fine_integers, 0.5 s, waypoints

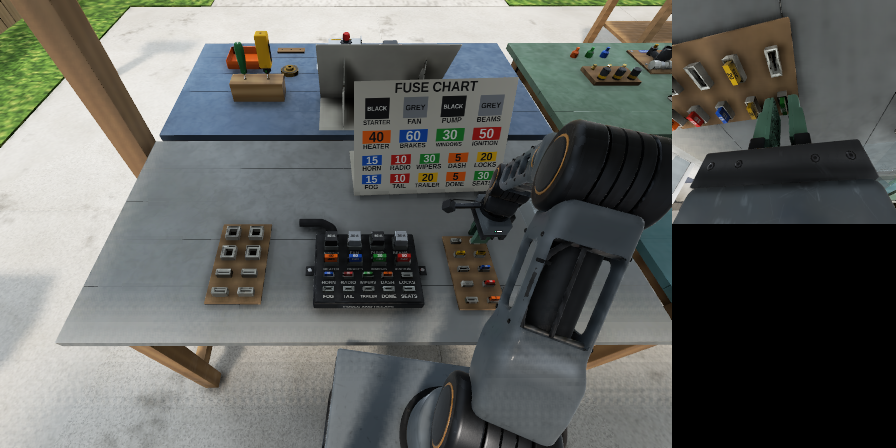R 509 -115 38, 1 0 -100, 99 14 1, 14. Base. Head 8 54. Camera 13 176 703, 58 8 -81, 14 -99 0
50909,-11480,3790,20586,23675,64,1371,0,0,0,1389,9391

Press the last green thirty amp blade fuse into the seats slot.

50907,-11464,3050,20584,23655,69,0,5,0,3,1372,9390
